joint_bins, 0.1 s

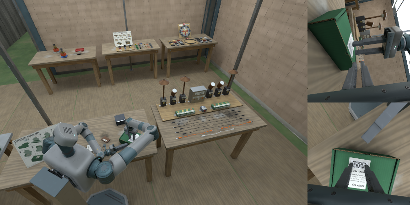R joints 89 21 -111 94 87 -69 74, 606 -74 105, 0 0 -100, 0 100 0, 40. L joints 58 21 -123 119 -48 -80 17, 509 -65 116, 82 -56 -10, 9 -5 99, 13. Torso joints 788. Base. Camera -224 -714 1474, 69 32 -65, 41 -91 -1

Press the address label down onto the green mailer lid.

135 135 131 137 132 123 128 159 134 136 131 141 141 131 126 106 128 128 128 128
